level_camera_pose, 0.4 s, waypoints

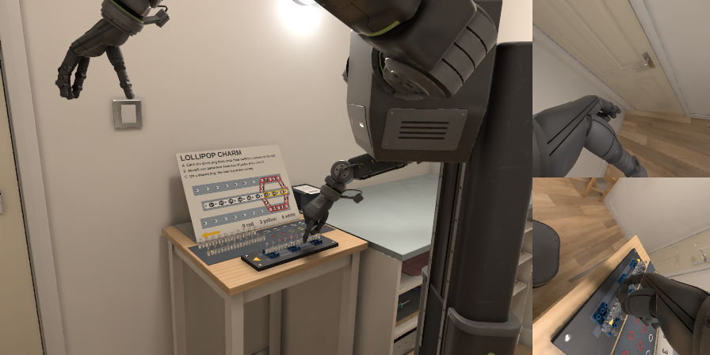R 154 417 1042, -3 96 29, -81 14 -57, 0, tips 27 66 80, 24 92 102, 5 34 54, -8 32 49, -19 31 46. L -281 5 635, 0 100 0, 100 0 -8, 81, tips 13 10 103, 18 -89 104, 3 -89 105, -11 -90 102, -24 -88 86. Base. Camera 466, 0 23 97, 100 -1 0
R539604510497596529419514443000t500500500i500500500m500500500r500500500l500500500 L430501409500600500600500492081t500500500i500500500m500500500r500500500l500500500 B500500500

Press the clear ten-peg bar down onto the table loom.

R538607511497596529419514444000i500500499l500500501
